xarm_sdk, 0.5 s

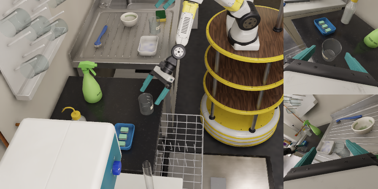R 571 0 1063, 63 64 -43, 52 -76 -38, 110. L 564 646 944, 52 53 -67, 71 -70 0, 110. Camera 332 1723 2091, 17 -68 -72, -98 -15 -9
right.set_servo_cartesian([571.5, 0.0, 1063.4, -138.7, -55.0, -1.4])
right.set_gripper_position(850)
left.set_servo_cartesian([563.9, 645.7, 944.2, 179.9, -47.6, 45.6])
left.set_gripper_position(850)

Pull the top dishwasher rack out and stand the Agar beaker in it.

right.set_servo_cartesian([571.5, 0.4, 1063.3, -138.7, -55.1, -1.4])
left.set_servo_cartesian([592.7, 675.7, 906.9, 179.9, -47.7, 45.6])
